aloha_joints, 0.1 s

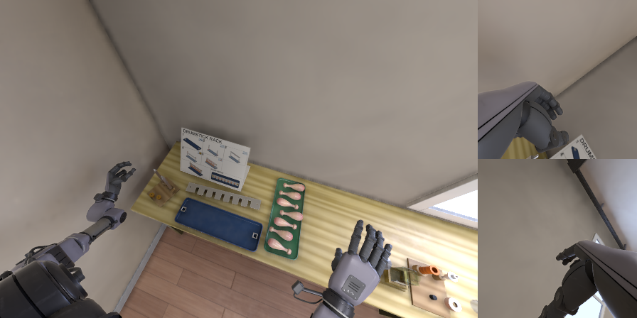R joints -25 3 138 164 14 -164, 448 -164 532, 89 -5 -45, 45 0 89, 96, tips 15 -12 123, 26 105 124, 5 106 125, -16 106 122, -40 102 103. L joints -24 40 54 50 48 98, 293 700 312, 98 -19 0, -19 -98 0, 30, tips 15 -24 125, 22 -69 126, 5 -69 125, -11 -40 66, -27 -37 59. Torso joints 795. Base. Camera 218 39 1055, 45 30 -84, 55 -83 0
[-0.422, 0.704, 0.945, 0.873, 0.842, 1.703, 0.31, 0.015, -0.024, 0.125, 0.022, -0.069, 0.126, 0.005, -0.069, 0.125, -0.011, -0.040, 0.066, -0.027, -0.037, 0.059, -0.429, 0.055, 2.406, 2.860, 0.244, -2.857, 1.00, 0.015, -0.012, 0.123, 0.026, 0.105, 0.124, 0.005, 0.106, 0.125, -0.016, 0.106, 0.122, -0.040, 0.102, 0.103, 0.795, 0.000, 0.000, 0.000]

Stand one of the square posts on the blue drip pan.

[-0.427, 0.703, 0.948, 0.875, 0.842, 1.701, 0.31, 0.015, -0.024, 0.125, 0.022, -0.069, 0.126, 0.005, -0.069, 0.125, -0.011, -0.040, 0.066, -0.027, -0.037, 0.059, -0.432, 0.057, 2.410, 2.853, 0.246, -2.850, 1.00, 0.015, -0.012, 0.123, 0.026, 0.105, 0.124, 0.005, 0.106, 0.125, -0.016, 0.106, 0.122, -0.040, 0.102, 0.103, 0.795, 0.013, 0.009, -0.024]
